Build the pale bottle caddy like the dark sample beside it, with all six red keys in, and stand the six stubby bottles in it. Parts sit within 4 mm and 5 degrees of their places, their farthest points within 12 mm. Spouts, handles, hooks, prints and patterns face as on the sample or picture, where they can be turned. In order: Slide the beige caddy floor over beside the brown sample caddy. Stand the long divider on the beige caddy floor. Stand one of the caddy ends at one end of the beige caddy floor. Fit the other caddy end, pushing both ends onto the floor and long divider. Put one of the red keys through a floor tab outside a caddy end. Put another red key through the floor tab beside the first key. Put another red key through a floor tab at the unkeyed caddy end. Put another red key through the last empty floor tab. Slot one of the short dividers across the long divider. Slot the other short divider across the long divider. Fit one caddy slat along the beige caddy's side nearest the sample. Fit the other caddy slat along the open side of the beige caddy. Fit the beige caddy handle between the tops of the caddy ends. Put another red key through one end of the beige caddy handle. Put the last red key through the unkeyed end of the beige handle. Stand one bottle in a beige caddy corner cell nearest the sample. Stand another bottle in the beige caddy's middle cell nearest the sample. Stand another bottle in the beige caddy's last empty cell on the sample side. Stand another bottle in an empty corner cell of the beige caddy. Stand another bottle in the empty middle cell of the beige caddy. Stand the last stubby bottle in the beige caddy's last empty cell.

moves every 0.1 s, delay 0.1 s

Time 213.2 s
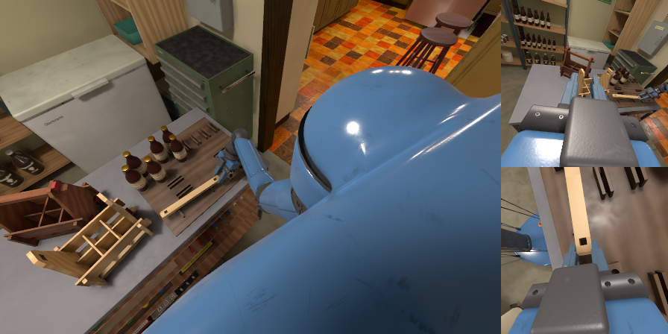C557 R460709367453579460436500577027e515646317 L384609206447513584584495554026e453653204

R475473508500495501500
R470468510500494501500
R468465512500494500500
R468465512500494500500
R468465511499494501500
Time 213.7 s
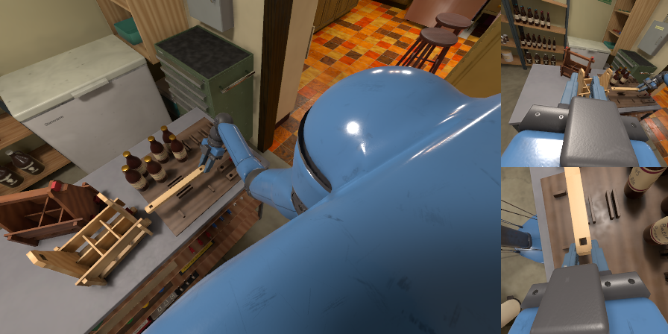C557 R445692373457579456429500570027e507640325 L384609206447513584584495554026e453654204

R468465510499494501500
R468465511500494500500
R468465511500494500500
R471468510500494500500
R475472509500495501500
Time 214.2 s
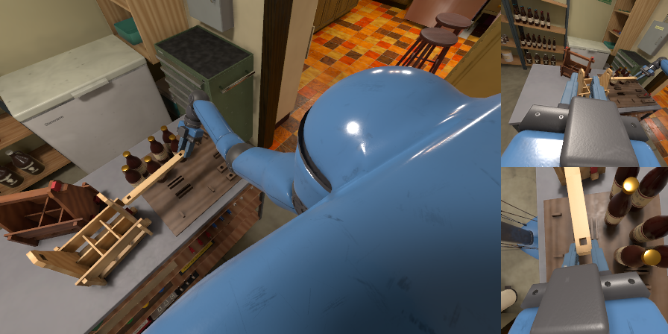C557 R427673379463579451421500561027e493625338 L384609206447513584584495554026e453654204

R481479507500497501500
R487485505500498500500
R493491502
hold
R500499500
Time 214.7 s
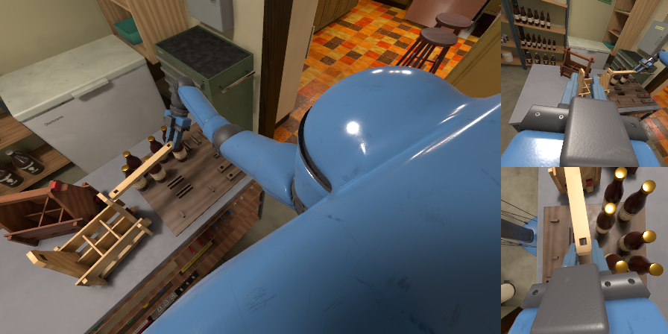C557 R419665381465579450418500557027e484613345 L384609206447513584584495554026e453653204

hold
hold
hold
R498500498500499500500
R496500496
R495500494
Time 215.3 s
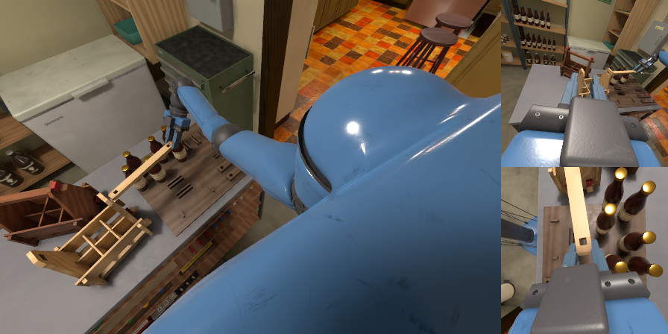C557 R418665381466579450417500556027e484613345 L384609206447513584584495554026e453654204

R495499492
R495499492
R496500493
R497500495
hold
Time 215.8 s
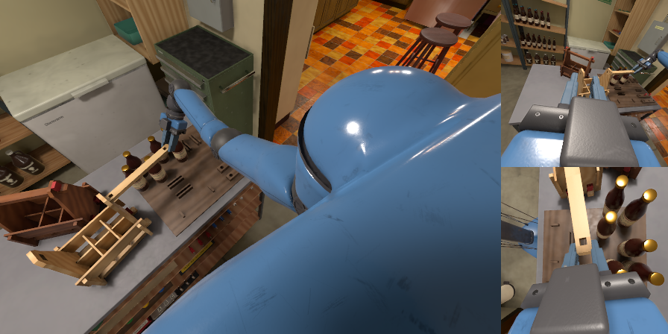C557 R416665377465579449417500556027e483615343 L384609206447513584584495554026e453653204

hold
hold
hold
R494500490
R487500480
R483500473
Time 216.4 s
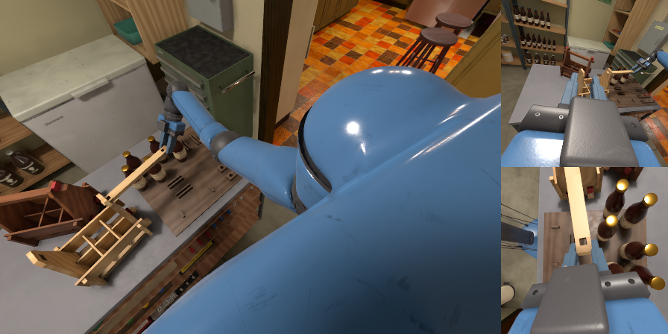C557 R413665374465579449417500556027e483616341 L384609206447513584584495554026e452653204

R480499471
R479500470
R480500470
R481500470
R480500471
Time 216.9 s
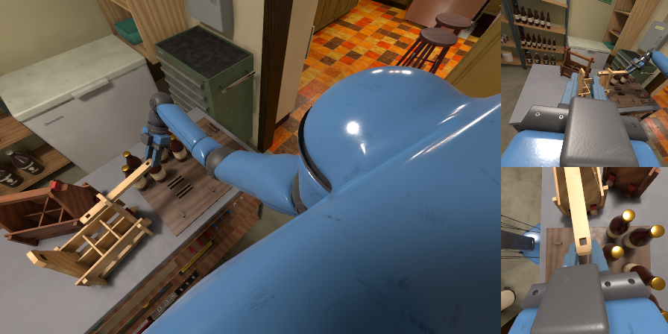C557 R403665358465579450417500556027e480622332 L384609206447513584584495554026e453654205

R480500471
R480500470
R481500470
R482500472
R485500478
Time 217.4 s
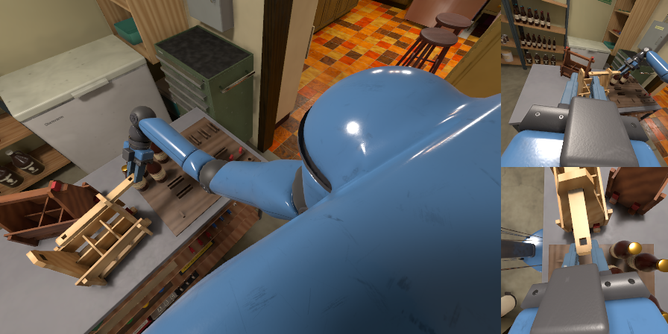C557 R392665342465579450418500557027e476625324 L384609206447513584584495554026e453654205

R489500484
R494500491
R498500497
hold
R500500499
hold
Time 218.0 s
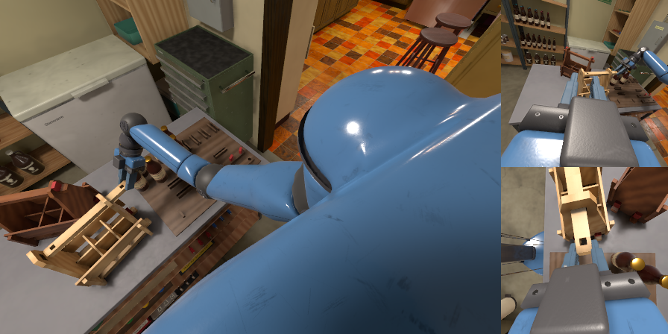C557 R388665336465579450417500556027e473626320 L384609206447513584584495554026e453654204

hold
R499500498
R497500495
R496500493
R495500493
R495500493
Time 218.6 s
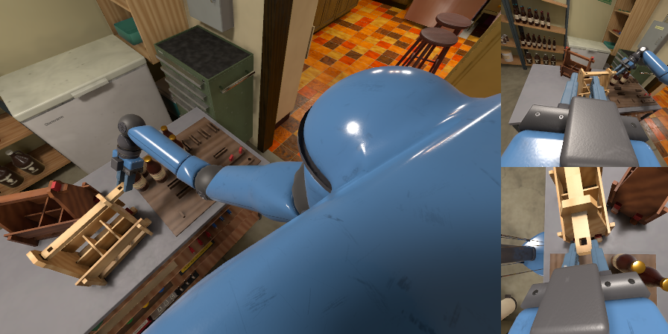C557 R387665334465579450418500557027e473626319 L384609206447513584584495554026e453654204

R495500492
R493500490
R492500488
R492500487
R492500488
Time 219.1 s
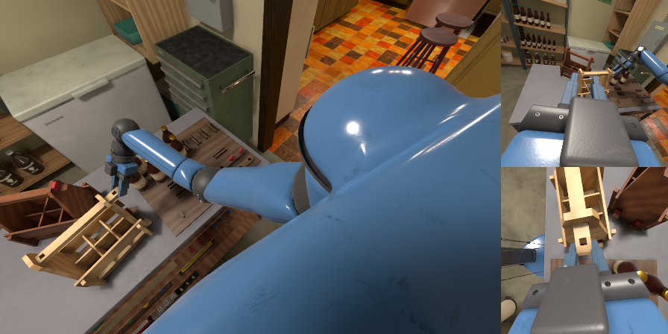C557 R383665329465579449418500557027e471626317 L384609206447513584584495554026e452654204

R495500492
hold
R500500500
hold
hold
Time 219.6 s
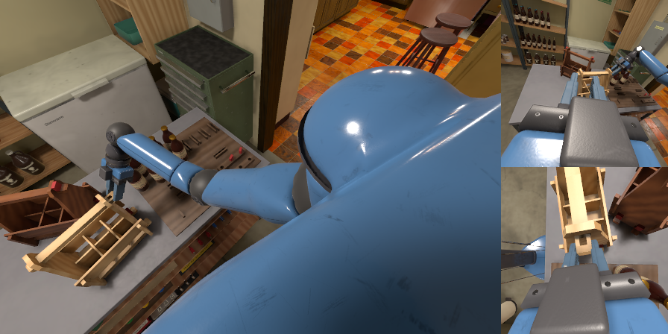C557 R381665326465579449418500557027e470625316 L384609206447513584584495554026e453654205

hold
R497500495
R495499491
R496499493
R499499498501499499500
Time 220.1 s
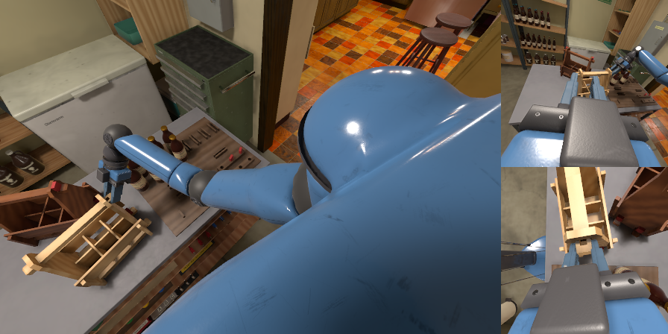C557 R379665324465579450418500557027e470625315 L384609206447513584584495554026e453653204

R502499502
R504500505
R504502504
R502503502
R502503501
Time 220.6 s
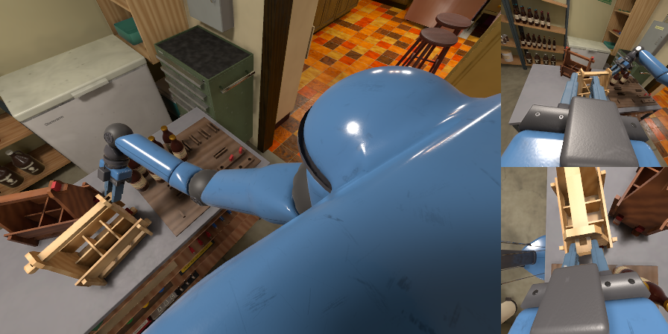C557 R380665325465579449417500556027e470625315 L384609206447513584584495554026e453653204

R502502502
hold
R501500500500500500500
hold
hold
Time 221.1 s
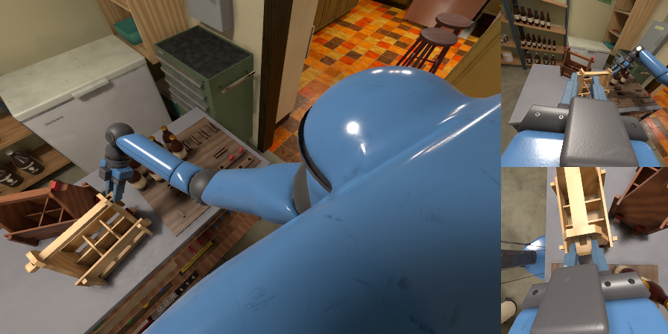C557 R381665326465579450418500557027e470625315 L384609206447513584584495554026e453654205

hold
R500500500500499500515
hold
hold
hold
R500499500500500500500
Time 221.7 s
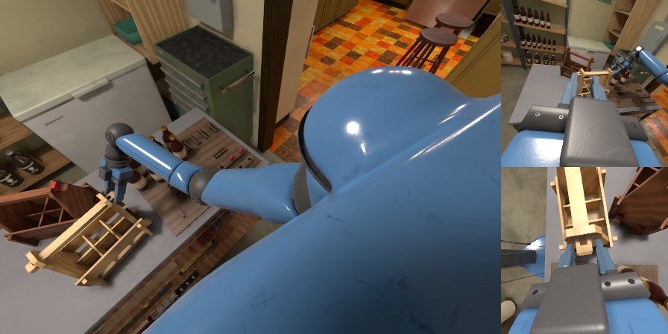C557 R381665326466579449417500556042e470625315 L384609206447513584584495554026e453653205

hold
R503495503
R507486509
R512484514500501500500
R517490517501503498500
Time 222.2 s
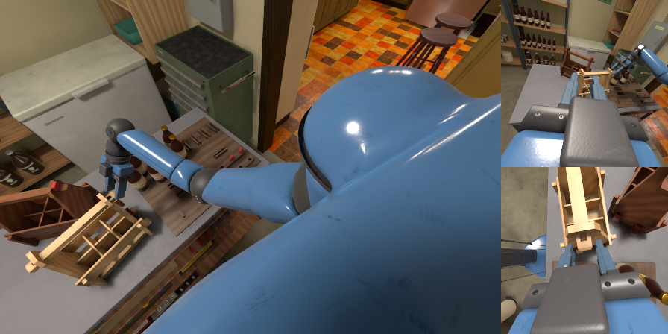C557 R383661328465579450417500556042e471625316 L384609206447513584584495554026e453654205

R525500520501506496506
R534509525502509495500
R541514529503511494500
R543515530503511493500
R543514531502511493500
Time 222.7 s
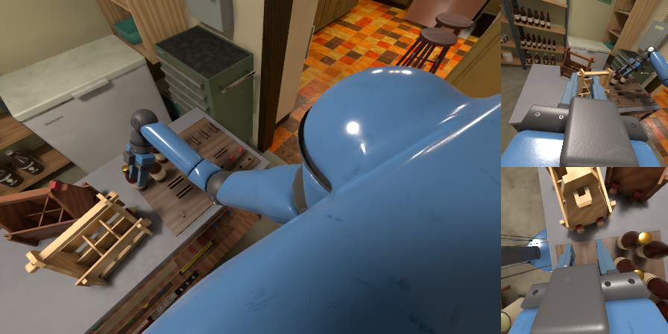C557 R400664342465584458427504569047e480632318 L384609206447513584584495554026e453654204

R543514531502512494500
R543514531503512493500
R543513531503511493500
R543513531503511493500
R544513531503511493500
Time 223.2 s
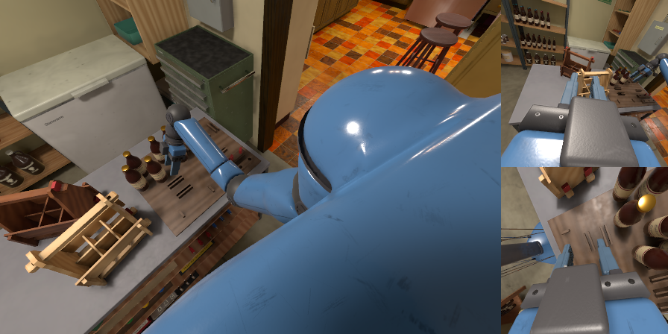C557 R424672359468590470445508583048e493639319 L384609206447513584584495554026e453653204

R544513530502511493500
R543514531502512493500
R543515531503512493500
R544514530503512493500
R544513530503511493500
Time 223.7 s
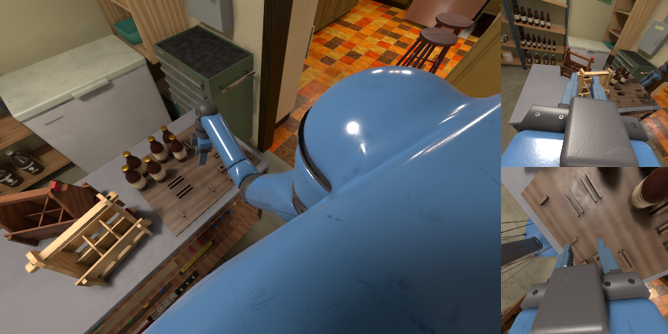C557 R448679376474595481466510594048e503641321 L384609206447513584584495554026e453654204

R544514531503511493500
R544514531503512493500
R544513530503512493500
R544513530503511493500
R544514530503511493500
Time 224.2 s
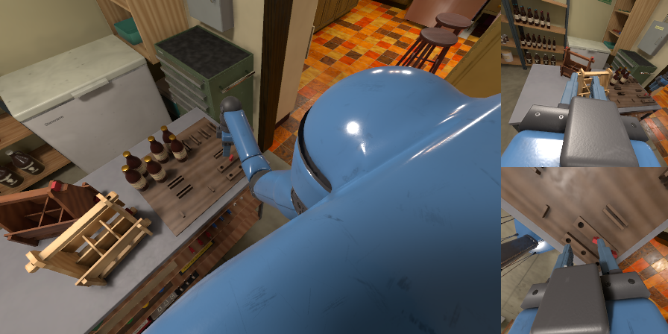C557 R473687393483598490489508599048e510641325 L384609206447513584584495554026e453654204

R543513531503512493500
R544513530503512493500
R543512529503511493500
R540512527503510494500
R533510523503509495500
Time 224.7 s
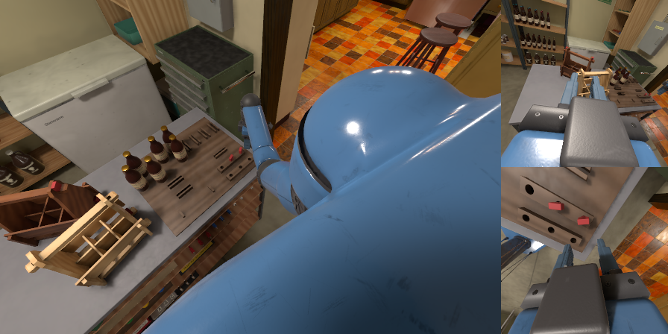C557 R497695410495600497512503599048e516638332 L384609206447513584584495554026e453654204

R525507517502507496500
R515504510502504497500
R506501504
hold
hold
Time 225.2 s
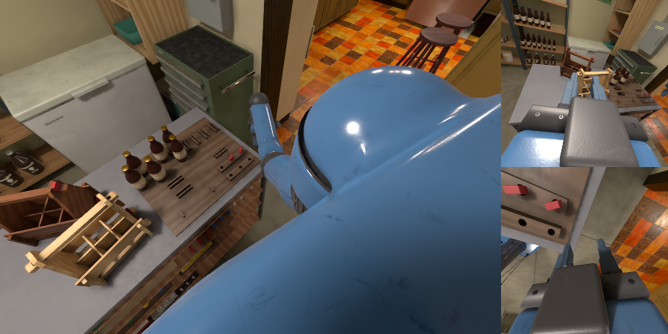C557 R506698416500600500521500598048e519635337 L384609206447513584584495554026e453654204

hold
hold
B505508500
B513521500
B521533500
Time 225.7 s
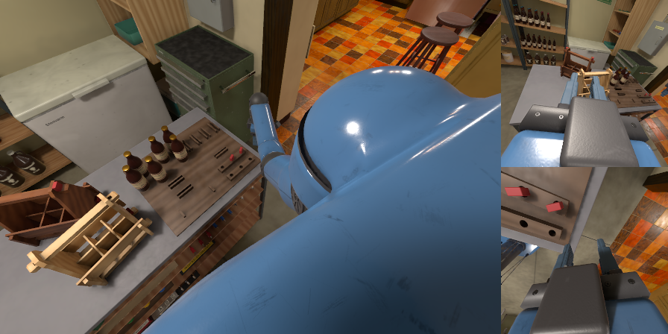C557 R505698416499600500520500598048e518635337 L384608206447513584584496554026e452653204

B524539500
B523538500
B518529500
B509514500
hold
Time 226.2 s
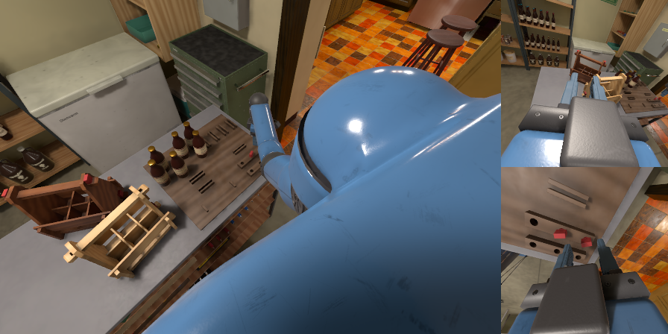C556 R508697417501600501520499598048e524635339 L386611206447513584584494554026e459654206

hold
hold
hold
hold
hold
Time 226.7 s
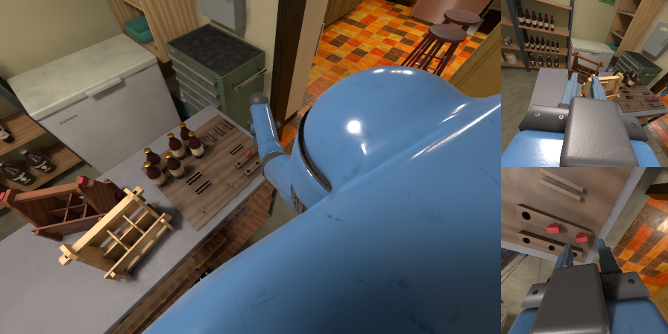C557 R505698416499600500521500598048e516635336 L384608206447513584584496554026e450653204

hold
hold
hold
R504506501 B500500500
R502511500
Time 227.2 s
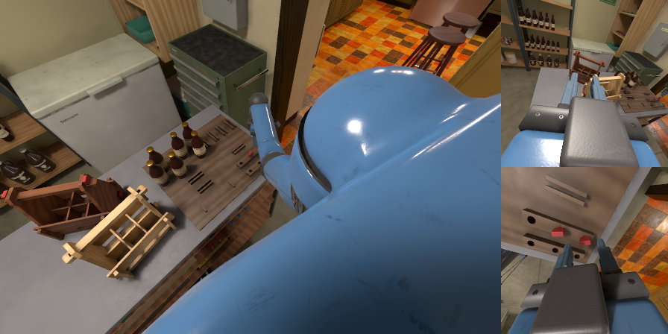C557 R506698416500600501520499598048e518635337 L384609206447513584584495554026e452654204

R500511500
R499508500500500500500
R500505500
hold
hold
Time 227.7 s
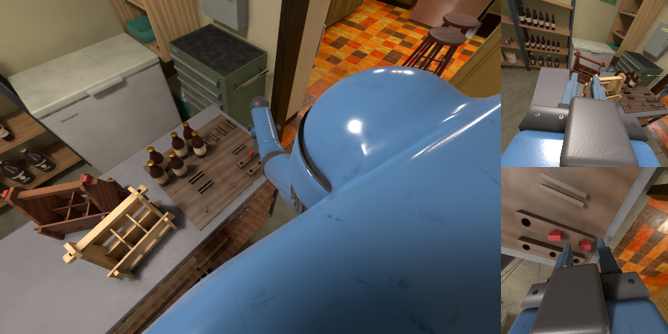C557 R507703417500600500521500598048e520634338 L384609206447513584584495554026e453654205

hold
hold
hold
hold
hold
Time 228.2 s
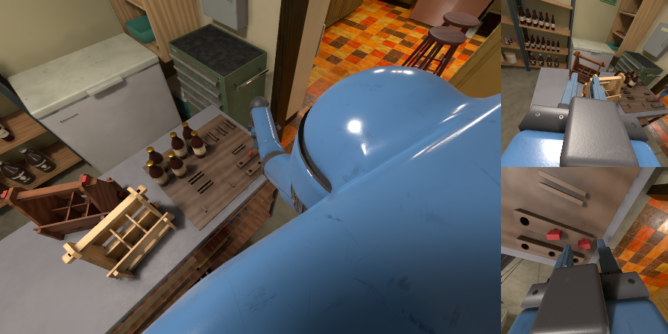C557 R507703417499600500521500598048e519634338 L384609206447513584584495554026e453654204

R500500499
R500500499
hold
hold
hold
R499509499500499500500
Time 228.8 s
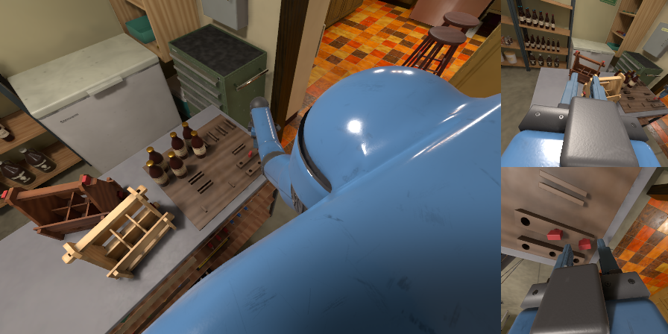C557 R507703416499600500521500598048e519634338 L384609206447513584584495554026e452654204

R498517499
R499520500500499500500
R500517500
R500510500
hold
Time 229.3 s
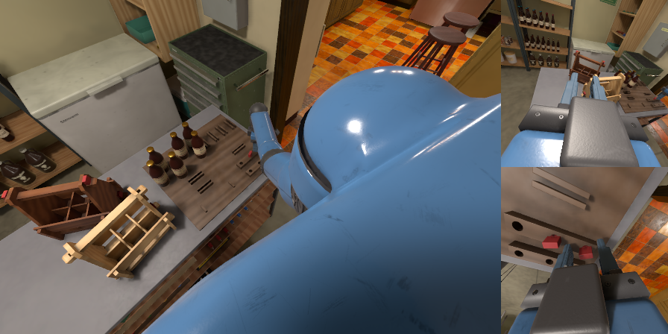C557 R506711416500600500519500598048e518633339 L384609206447513584584495554026e453654204

hold
R500499500500500500460
R500500500500500500460
R500500500500500500460
R500500500500500500460
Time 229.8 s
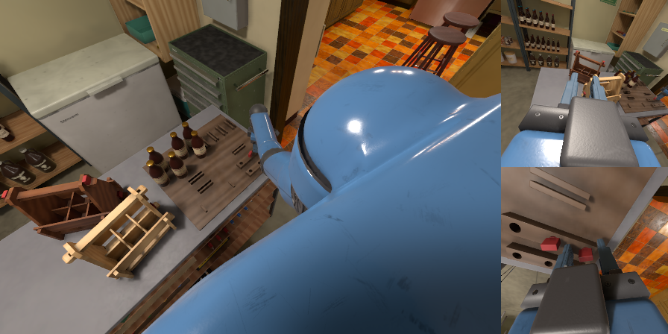C557 R506711416500600500519500598047e518633340 L384609206447513584584495554026e453654205

R500499500500500500468
hold
R500499499
R500492500
R500485500
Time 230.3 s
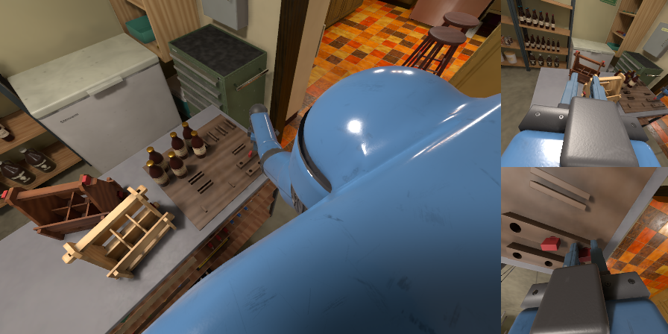C557 R506711416500600500519500598024e518633339 L384609206447513584584495554026e453654204

R500483500
R500485500
R501491500
hold
R500500500
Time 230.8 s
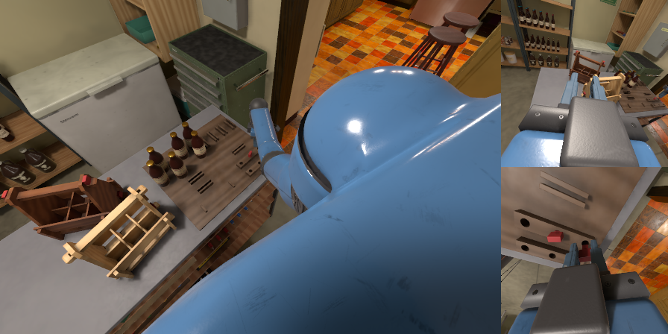C557 R506704416500600500519500598024e519634338 L384609206447513584584495554026e453654205

hold
R498499499
R488493496500499500500
R477486493500497500500
R466480490500496500500
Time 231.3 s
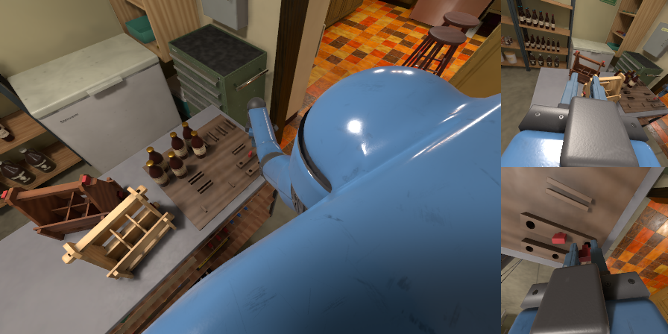C557 R502702415500600500518500598024e517635337 L384609206447513584584495554026e452654204

R458477487500495501500
R455477485501494501500
R454477484501494501500
R454477483500494501500
R455478483500494501500
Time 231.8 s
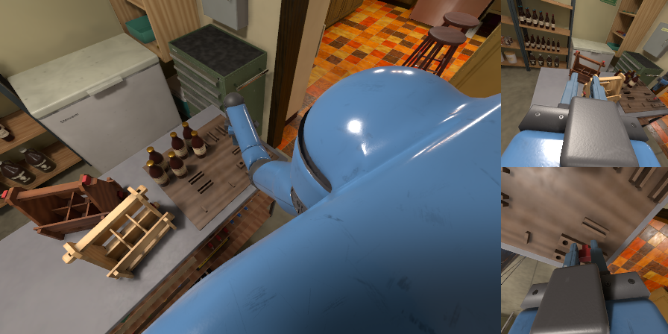C557 R479689407498600502507498600024e509637332 L384609206447513584584495554026e453654205

R456479481500494501500
R455479479500493501500
R455481478501493501500
R456482476501493501500
R457484474500493501500
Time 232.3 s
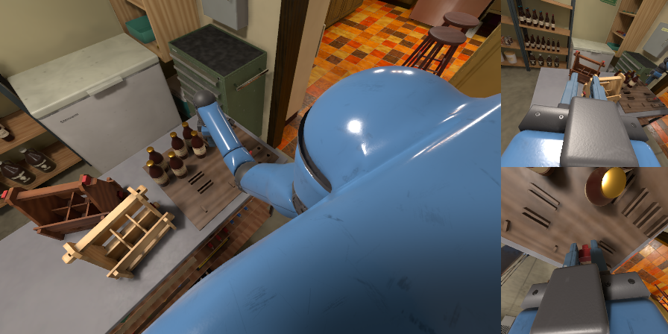C557 R454678396497600503495497600024e499636329 L384609206447513584584495554026e453654204

R457485473500493501500
R457486471500492501500
R458485470500492501500
R459485469500492501500
R459486468501492501500
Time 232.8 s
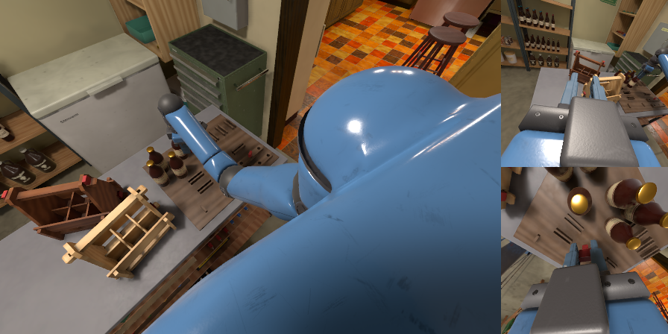C557 R430670380495600503480496598024e488634324 L384609206447513584584495554026e453654204

R460486468501493501500
R461485467500492501500
R462485466500492502500
R463486465500492502500
R464486463500492501500
